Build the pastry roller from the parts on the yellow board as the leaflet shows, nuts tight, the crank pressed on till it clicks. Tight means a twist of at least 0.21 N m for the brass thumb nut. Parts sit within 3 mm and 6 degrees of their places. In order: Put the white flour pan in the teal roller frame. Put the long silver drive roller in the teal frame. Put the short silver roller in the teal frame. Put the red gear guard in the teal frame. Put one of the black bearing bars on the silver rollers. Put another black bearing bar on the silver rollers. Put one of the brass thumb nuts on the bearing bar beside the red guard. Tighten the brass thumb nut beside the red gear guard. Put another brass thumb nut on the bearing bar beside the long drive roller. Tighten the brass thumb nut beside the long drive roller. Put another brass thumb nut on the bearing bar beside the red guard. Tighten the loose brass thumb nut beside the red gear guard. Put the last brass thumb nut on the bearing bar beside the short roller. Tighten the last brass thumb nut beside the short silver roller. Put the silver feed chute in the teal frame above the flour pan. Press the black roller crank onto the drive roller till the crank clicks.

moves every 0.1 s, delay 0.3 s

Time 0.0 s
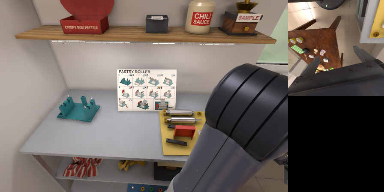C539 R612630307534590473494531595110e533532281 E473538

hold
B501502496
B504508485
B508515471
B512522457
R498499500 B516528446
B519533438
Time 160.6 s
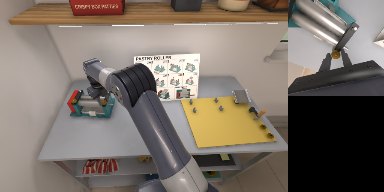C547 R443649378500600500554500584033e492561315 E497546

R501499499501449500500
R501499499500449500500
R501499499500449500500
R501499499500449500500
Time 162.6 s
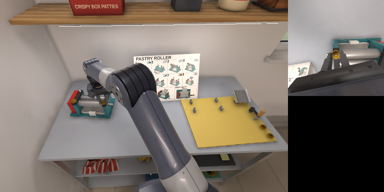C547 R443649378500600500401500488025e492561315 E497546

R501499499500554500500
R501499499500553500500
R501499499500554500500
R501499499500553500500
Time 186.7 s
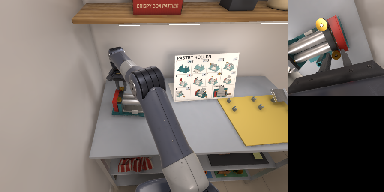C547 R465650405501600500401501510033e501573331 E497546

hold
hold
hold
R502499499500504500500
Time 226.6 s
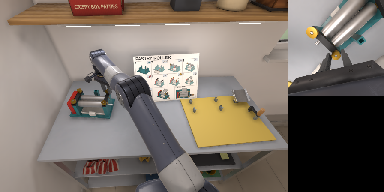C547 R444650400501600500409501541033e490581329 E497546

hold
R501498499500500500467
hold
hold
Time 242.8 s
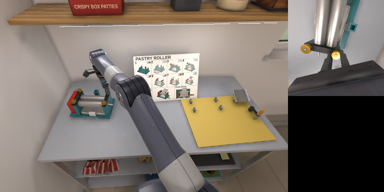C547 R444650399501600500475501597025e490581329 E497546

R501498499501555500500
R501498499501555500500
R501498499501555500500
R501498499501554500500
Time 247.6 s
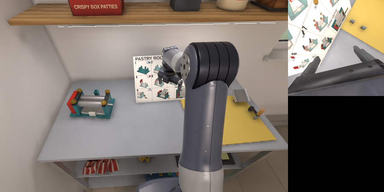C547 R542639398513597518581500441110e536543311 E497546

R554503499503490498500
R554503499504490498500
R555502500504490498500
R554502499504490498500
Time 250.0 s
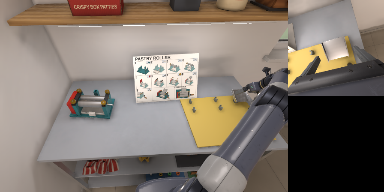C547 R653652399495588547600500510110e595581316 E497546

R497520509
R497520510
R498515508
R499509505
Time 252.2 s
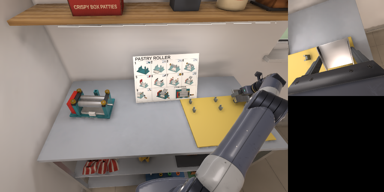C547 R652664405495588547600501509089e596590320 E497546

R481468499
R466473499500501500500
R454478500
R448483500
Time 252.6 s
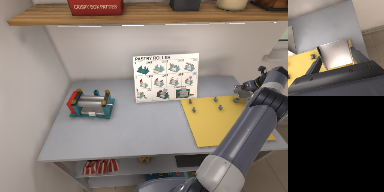C547 R650651405495588547600501509089e593581319 E497546

R445486500500501500500
R445488500
R446490499
R445490500500501500500
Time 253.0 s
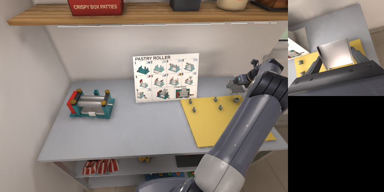C547 R630643405496588547600500508089e579562316 E497546

R445491500
R445492500
R446494499500501501500
R445494500
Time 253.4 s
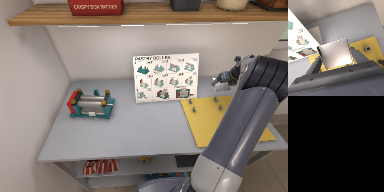C547 R606639406498588547600500506089e565551312 E497546

R444494500500501500500
R445494500
R446495500500501500500
R446495500
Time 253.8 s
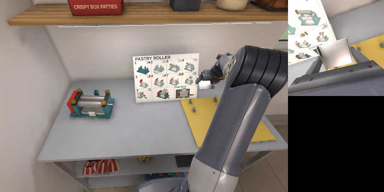C547 R582636406498588547600500504089e553544309 E497546

R446496500500501501500
R445496500
R446496500500501500500
R445496500
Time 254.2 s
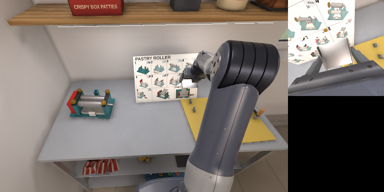C547 R561635407499588547600499503089e545542307 E497546

R445497500
R445497500500501501500
R445498499
R445498499500501500500
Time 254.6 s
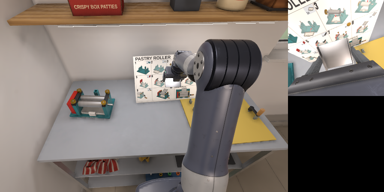C547 R537633407500588547600499501089e535540306 E497546

R446498500
R446498500
R446499500500501501500
R446498500
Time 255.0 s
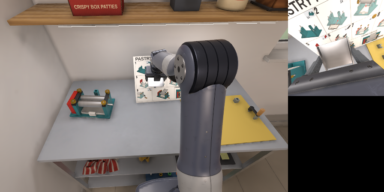C547 R509633408501588547600499499089e523542307 E497546

R447499500500501500500
R447499500
R446500500
R446500500501501501500
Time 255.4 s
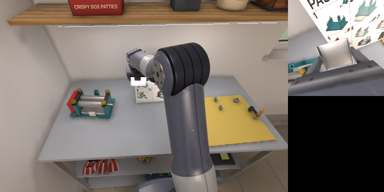C547 R488633408501589546600499498089e515545309 E497546

R447501500
R446501500500501500500
R446502500500501500500
R446503499
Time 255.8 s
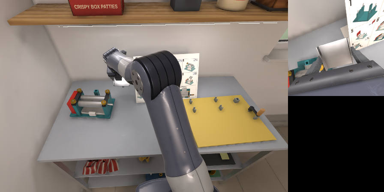C547 R461633409502588547600499496089e500554314 E497546

R448504499
R453506500501501501500
R465508500
R478508500
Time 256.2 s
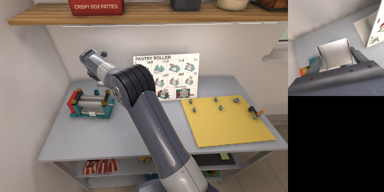C547 R437635409503589546600499495089e486569318 E497546

R490504500500500500500
hold
hold
hold
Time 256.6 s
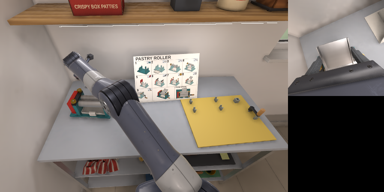C547 R424638410503588547600499494089e479579320 E497546

R503500498
R503503497
R503506498
R502507499
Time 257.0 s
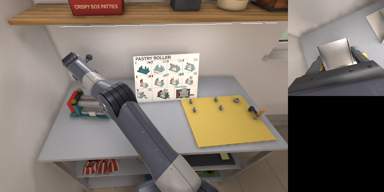C547 R423639410504588547600499494089e479581320 E497546

R501509499
R501510499
R501511499
R501510499
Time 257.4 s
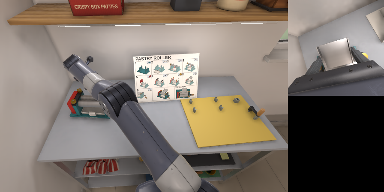C547 R424642410504588547600499494089e479580320 E497546

R501508499
R501505499
R501502499
hold
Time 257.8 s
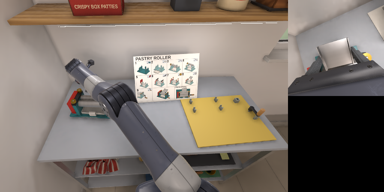C547 R424647410504588547600499494089e478582321 E497546

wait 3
R500500498
hold
hold
R501500499
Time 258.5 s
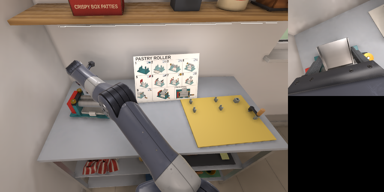C547 R423648410504588547600499494089e478582321 E497546

hold
R501500499499500500510
hold
R501500499500500501500
hold
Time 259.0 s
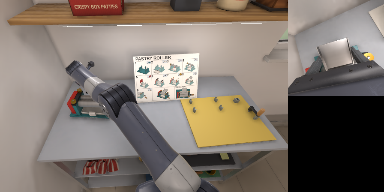C547 R423649410504588546600499494091e478583321 E497546

R501497499
R501491495
R501483491
R501477490
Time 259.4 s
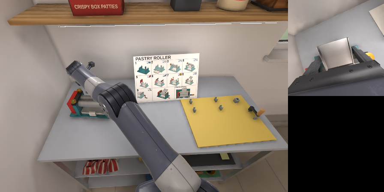C547 R423649409503588546600500494099e478582321 E497546

R502477491
R505480490
R508484489
R507490492
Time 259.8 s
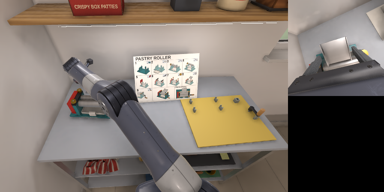C547 R423640406503588547600500494099e479576318 E497546

R503496496
hold
hold
B500499500
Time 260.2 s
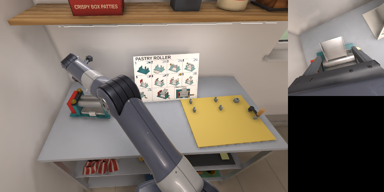C547 R425636403503588546600500494099e481570315 E497546

B500493500
B500480500
B500466500
B500454500
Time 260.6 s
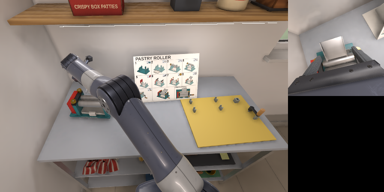C547 R426637403504588546600499494099e482570315 E497546

B501446500
R501499499 B501441500
B500441500
B500443500
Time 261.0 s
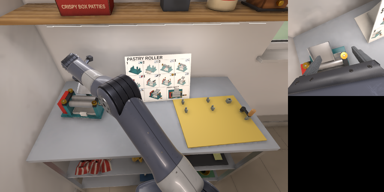C547 R426636403503588546600500493099e482570315 E497546

B500450500
B501458500
B501471500
B500485500
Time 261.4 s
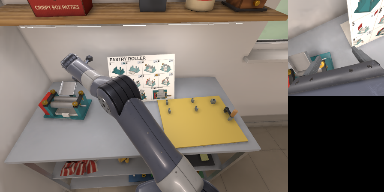C547 R425636403503589546600500494099e481571315 E497546

hold
hold
hold
hold
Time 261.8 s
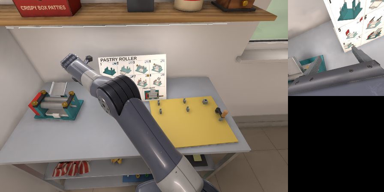C547 R425636403503589546600500494099e481571315 E497546

R503498499
R510495498499500500500
R520492498497499500500
R535492497495499501500
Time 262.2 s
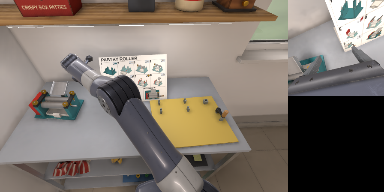C547 R425636403503589546600500494099e481570315 E497546

R547495496494499501460
R554497495494499500460
R556499495493499500460
R556501495493499500462
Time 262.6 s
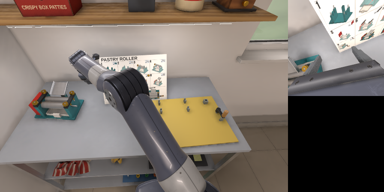C547 R439634402502591541600500495093e490561314 E497546

R556503495493499500500
R556503495493499500500
R556504495492499500500
R556504495492499500500
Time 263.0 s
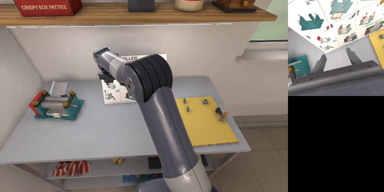C547 R463635400501595531600500497057e503551313 E497546

R556505496493499500500
R555505495493499500500
R556505495492498500500
R556506495492498499500
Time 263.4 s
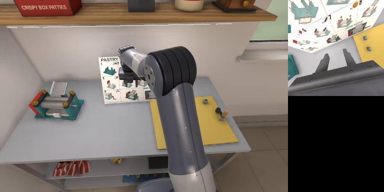C547 R487637398500598520600500499046e515547313 E497546

R555507495493499499500
R555507495493499500500
R555506495493499500500
R555507495492499499500
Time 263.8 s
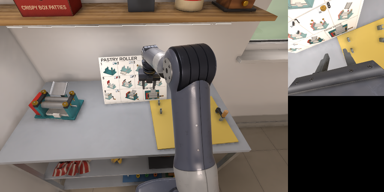C547 R512640396500600509600500501046e525547315 E497546

R556507495492499499500
R555508495493499499500
R555507494493498499500
R556508494492498499500
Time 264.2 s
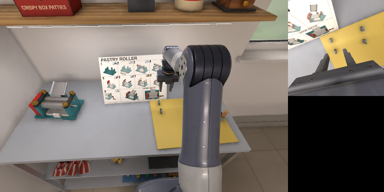C547 R536643394499600497600501503046e535549319 E497546

R555508495493499499500
R555509494493499499500
R554509494493499499500
R554510494493499499500
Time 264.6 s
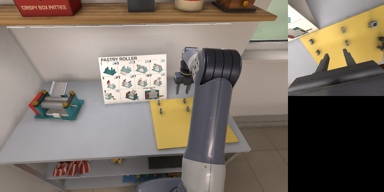C547 R560647392500599486600500505046e546555324 E497546

R555511494493499499500
R554511494493499499500
R554512494493498499500
R551514493494498499500
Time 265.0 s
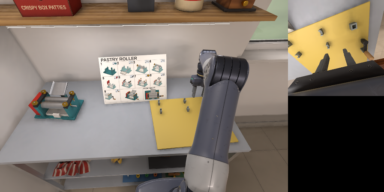C547 R581651390501597477600501507046e555562328 E497546

R547515493494499499500
R536514493495499499500
R522512494496499499500
R509506496
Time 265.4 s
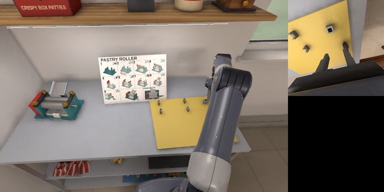C547 R606658387502594466600501509046e570579334 E497546

hold
hold
hold
hold
